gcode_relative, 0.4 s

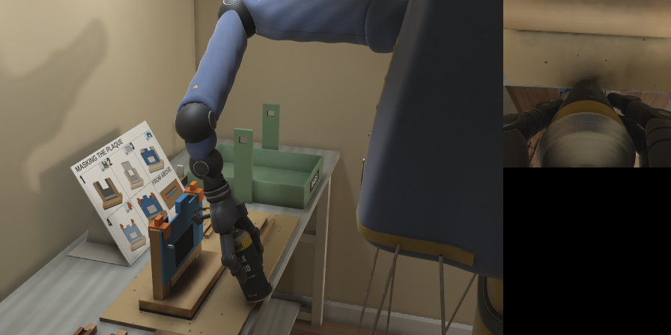R 444 -29 100, -37 -2 -93, 5 -100 0, 59, tips 0 -43 177, 15 38 178, -15 38 178. Camera 1 1133 843, 32 -87 -37, -94 -35 1

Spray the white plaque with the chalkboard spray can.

G91 G1 X0.0 Y0.2 Z11.7 A-0.1 B0.0 C-5.4 S43.5
M100 (thumb) 0.0 -1.4 0.2
M100 (index) 0.0 1.4 -0.6
